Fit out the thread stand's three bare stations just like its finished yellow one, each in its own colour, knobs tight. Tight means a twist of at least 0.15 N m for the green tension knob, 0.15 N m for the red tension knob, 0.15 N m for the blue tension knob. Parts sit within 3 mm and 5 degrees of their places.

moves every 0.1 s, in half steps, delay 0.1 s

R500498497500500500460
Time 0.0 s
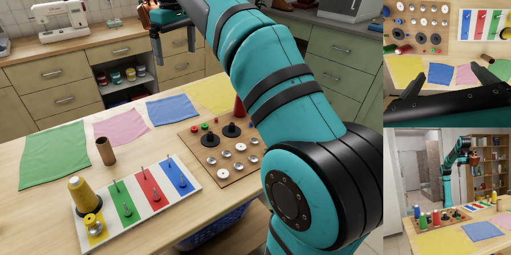C539 R487565412500600500429500430110

R503506491500498500460
R511518483500496500460
R524544465501492501470
R537574443501486501500
R549600424500482500500
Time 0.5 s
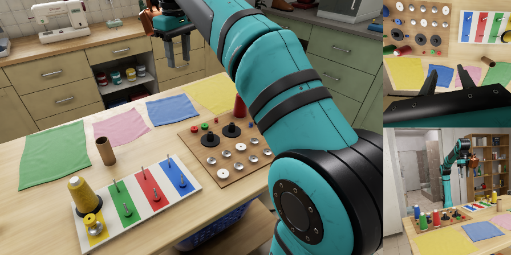C539 R489570409500600500431500428048

R558614413500478500500
R563622408500476500500
R566624404500476500500
R566626405500476500500
R563628406502476499500
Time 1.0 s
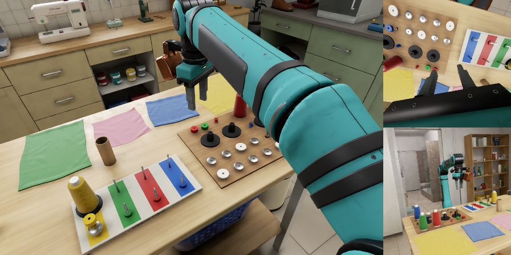C539 R501595390500600500444500417048

R562630409502476499500
R559632413500478500500
R553624422500482500500
R542614438500484500500
R530592457500488500500
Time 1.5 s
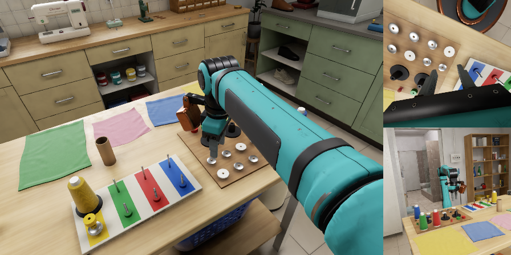C539 R514623372500600500458500409048

R519570474
R510548487
R506532493
R503520497
R501512497
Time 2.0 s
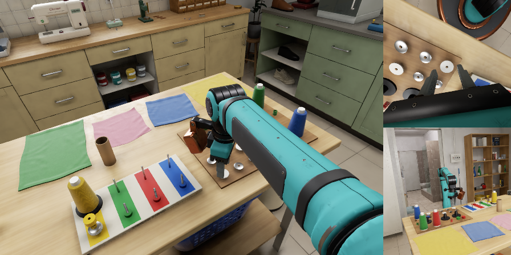C539 R517636368500600500462500408048

hold
R500502500
hold
hold
R502498499
hold
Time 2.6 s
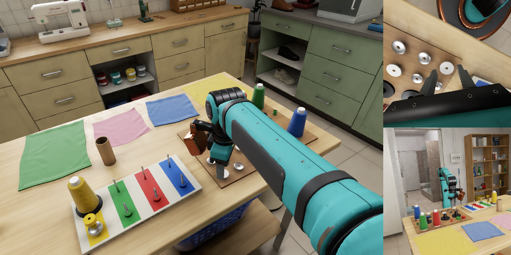C539 R517638368500600500462500408048

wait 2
R502496499
hold
R503496497
hold
R501498497
hold
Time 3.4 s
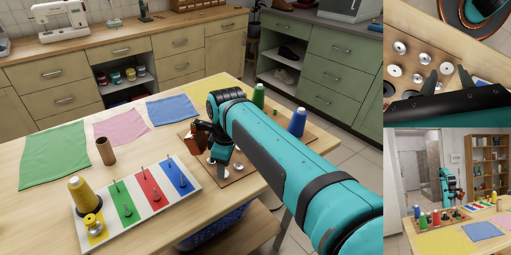C539 R517637367500600500462500408048

hold
R500508500
R501518502
R501526502
R500524500
R501516497
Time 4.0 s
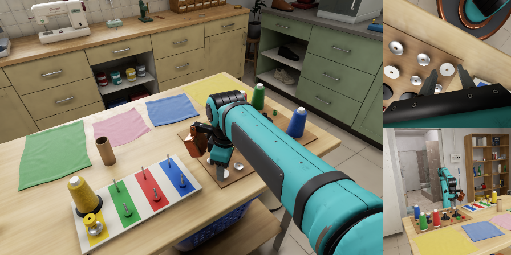C539 R517641368500600500461500408048

hold
R502500499
hold
hold
R502498499502500499478
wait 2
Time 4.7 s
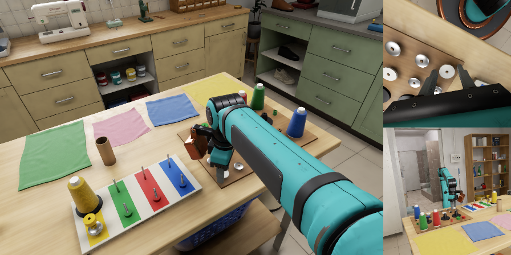C539 R517642368500600500461500408047

hold
R500492500
R499480498
R489458494500496500500
R467436483500488500500
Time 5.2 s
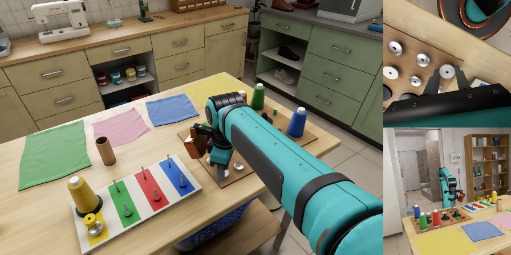C539 R517640368500600501462501408035

R438428469500480500500
R410430456498470501500
R390442446499464503500
R378454443499460502500
R374464440499460502500
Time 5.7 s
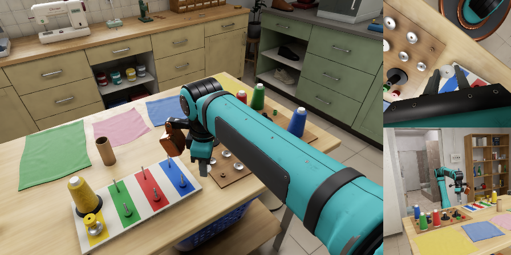C539 R501627360501600501479501402035

R371474440498458502500
R368480437498458502500
R366488438498458502500
R368494437498458502500
R382500444498462502500
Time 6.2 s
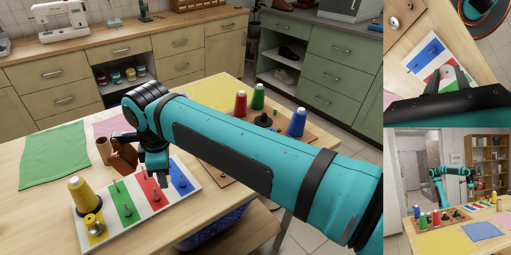C539 R473622348501600501510501401035

R398506450498466502500
R420510460498474502500
R438512469500480502500
R457514477499486502500
R469514484499490502500
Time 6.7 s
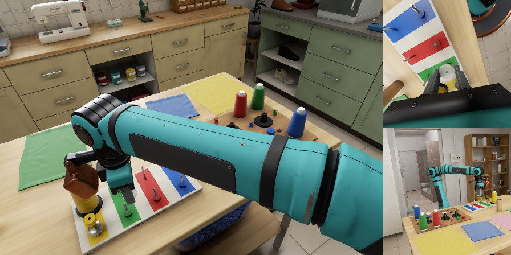C539 R454624339500600501531501405035

R480516489500492500500
R487516493
R493516495
R499516497
R501514498499500502500
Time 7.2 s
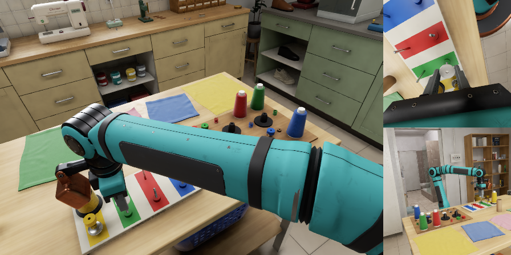C539 R450627337500600501535501406035

R503510499
hold
hold
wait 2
R502502501
R502506501
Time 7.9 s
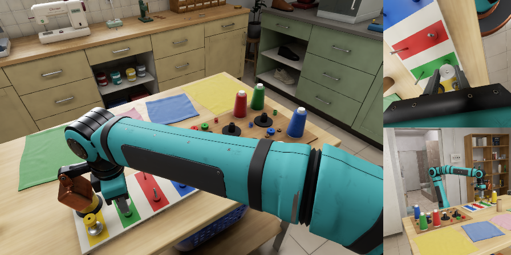C539 R450629337500600501535501406035

R502510501
R500510500
R501512498
R501512498
R503512499
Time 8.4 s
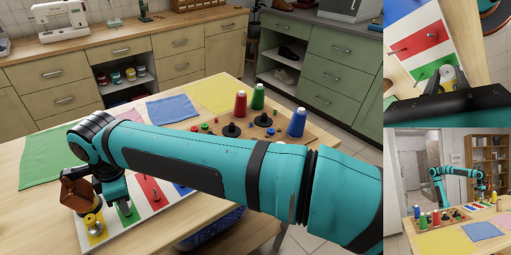C539 R450632337500600500535501406035

R502510501500500500500
R502510501
R501510498
R501512498
R501512498
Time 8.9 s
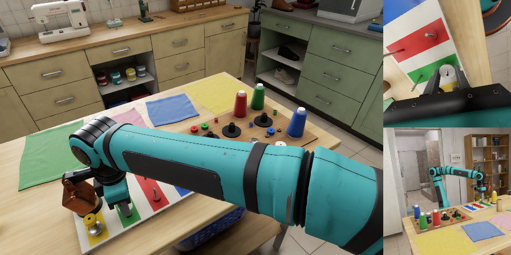C539 R450635337500600500535500406035

R503512499
R503510499
R503510499
R501510498
R500512500
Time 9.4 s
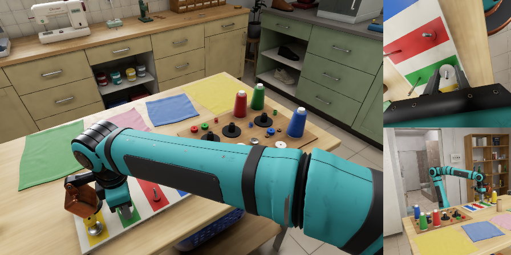C539 R450637337500600500535500406035

R501512498
R503512499
R503510499
R503508499
hold
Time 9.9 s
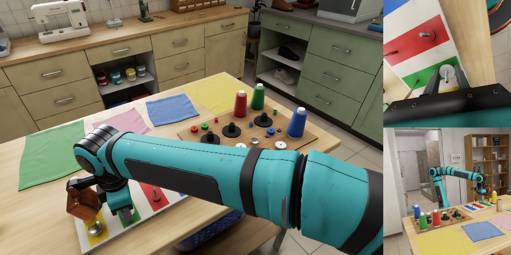C539 R450640337500600500535500406035

hold
R501498498
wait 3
R503498499500500500510
R502498501500500500508
hold
hold
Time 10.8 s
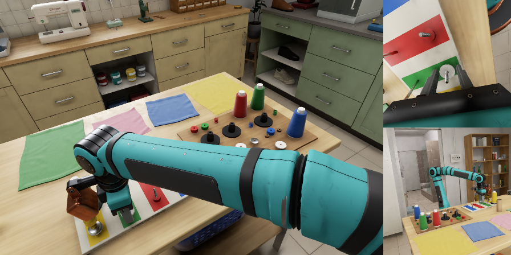C539 R450640337500600500535500406043

R501496498
R501484498
R506468502
R521444512
R543426529
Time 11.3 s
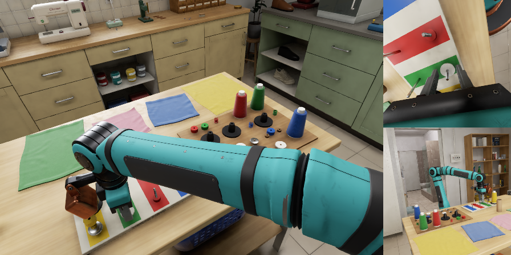C539 R450637338500600500535500406043

R572424553
R598436573
R617454587
R626470590
R627486593
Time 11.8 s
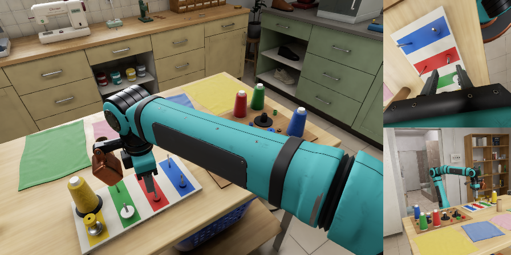C539 R468624351499600500535500406043

R627498593
R629510594
R629520594
R621530588
R606536576
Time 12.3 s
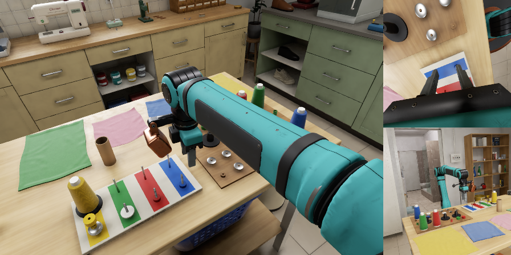C539 R494625371499600500535500406043

R583540559
R561540542
R539538527
R522532515
R511528506
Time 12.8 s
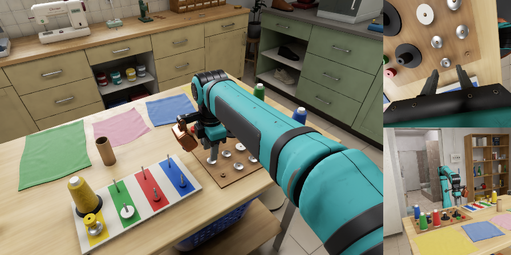C539 R509633382499600500535500406043

R504522501
R503514499
R501508498
R501504498
hold
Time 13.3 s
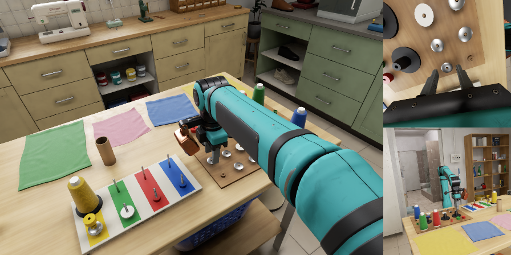C539 R509637382500600500535500406043

hold
hold
R500508500
R500516500
R500522500
R501518498
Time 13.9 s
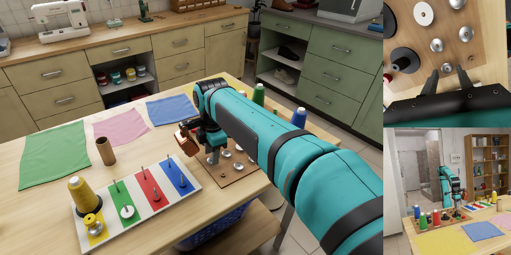C539 R509639382500600500535500406043

R501512498
hold
hold
hold
hold
R503498499500500500476
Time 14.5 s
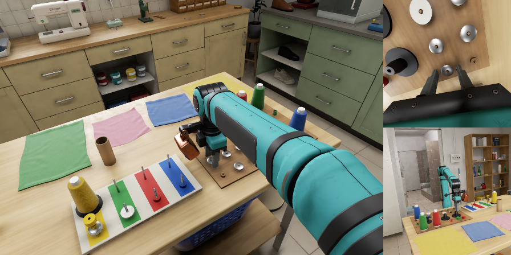C539 R509642382500600500535500406043

hold
hold
R501498498
R501490498
R499476497
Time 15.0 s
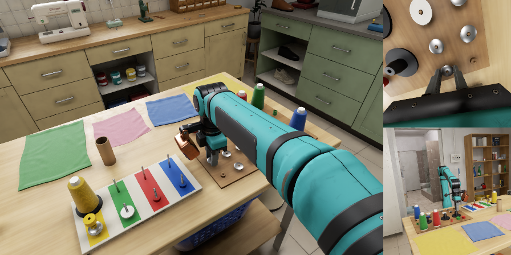C539 R509642382500600500535500406029

R489456489
R467434473
R439424452
R411428430
R391440414
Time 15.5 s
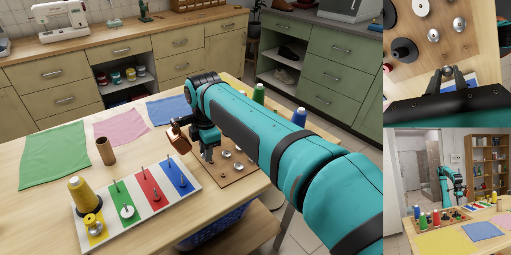C539 R503631377500600501535501406029

R379454406
R376464403
R376474403
R380484404
R381490407
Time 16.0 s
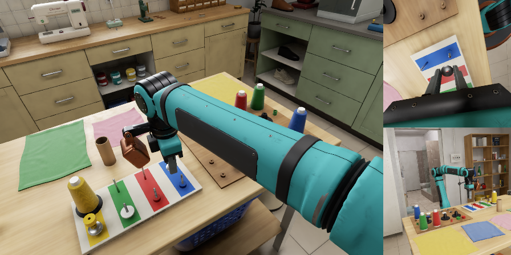C539 R477622358501600501535501406029

R391498414
R404504426
R422508439
R439512452
R455512462
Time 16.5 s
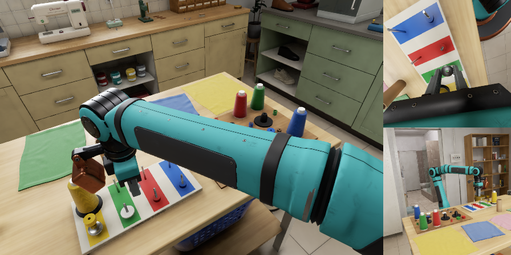C539 R456623342501600501535501406029

R467514473
R479514482
R487516489
R494516493
R497518497
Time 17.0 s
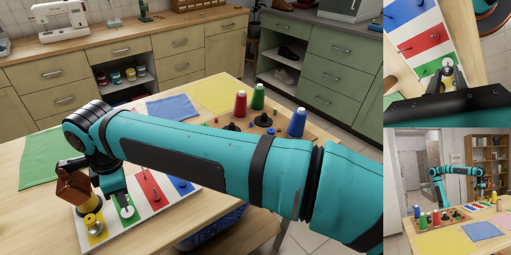C539 R450626337500600500535500406029

R501516498
R503510499
R503504499
hold
R501500498
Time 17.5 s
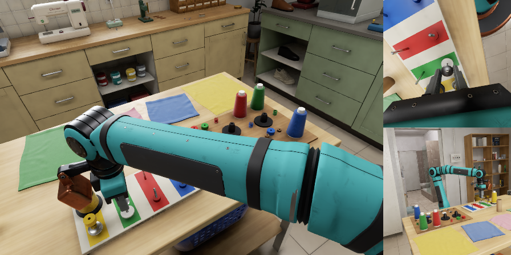C539 R450629337500600500535500406029

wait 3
R503500499
R503504499
R502508501
R502512501
R503514499
R503512499
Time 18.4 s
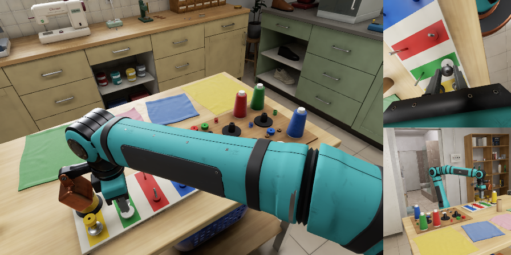C539 R450630337500600500535500406029

R501512498
R501512498
R501512498
R503512499
R503512499
